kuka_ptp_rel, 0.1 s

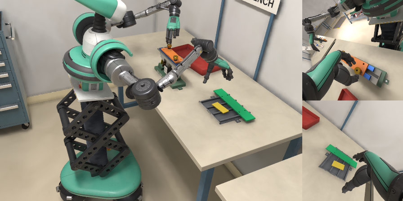R joints 86 87 -58 109 82 -75 23, 494 -402 1069, 1 0 -100, 100 0 1, 96, tips 15 -12 123, 21 106 124, 4 106 125, -13 107 122, -28 104 102. L joints 91 28 -58 77 114 -104 -66, 489 74 1070, 0 0 -100, 53 85 0, 35, tips 15 -22 124, 24 -71 125, 6 -72 125, -10 -40 66, -21 -39 59. Torso joints 227. Base. Camera -255 -1315 1750, 34 74 -58, 92 -40 2

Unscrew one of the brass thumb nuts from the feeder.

L: PTP_REL {A1 -0.67, A2 0.04, A3 -0.17, A4 0.31, A5 -0.41, A6 0.52, A7 -0.27}
L: GRIP(33.9)
L: SET_thumb({thumb_x -0.1, thumb_y -2.3, thumb_z -0.1})
L: SET_index({index_x -1.0, index_y 0.2, index_z 0.0})
